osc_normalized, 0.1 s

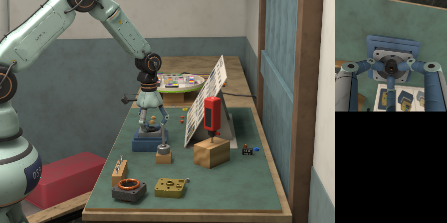R 428 295 76, 0 0 -100, 39 92 0, 31, tips 0 -24 132, 21 12 132, -20 10 132. Base. Camera 616 -1483 693, -7 95 -29, 100 6 -2

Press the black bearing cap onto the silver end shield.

[-0.007, 0.005, 0.020, 0.000, 0.000, 0.000, 0.53, 0.000, 0.000, 0.000, 0.000, 0.000, 0.000, -0.002, 0.002, 0.006, 0.000, 0.000, 0.000]
